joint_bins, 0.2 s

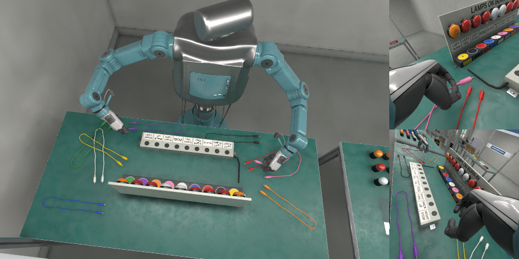R joints -2 61 19 105 96 -82 -28, 372 -397 194, -17 20 -97, 76 65 0, 9, tips 17 30 106, 18 64 108, 6 44 74. L joints 8 48 -5 97 75 -59 -2, 452 326 83, -10 -42 -90, -98 22 0, 0, tips 19 -41 106, 20 -50 107, 7 -45 62. Torso joints 353. Base. Camera 844 -34 1293, -42 -1 -91, -10 99 3

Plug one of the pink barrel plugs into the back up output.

128 128 128 128 128 128 128 24 128 128 128 128 128 128 128 128 128 164 117 97 121 119 110 106 0 128 128 127 128 129 127 128 128 128 128 128 128 128
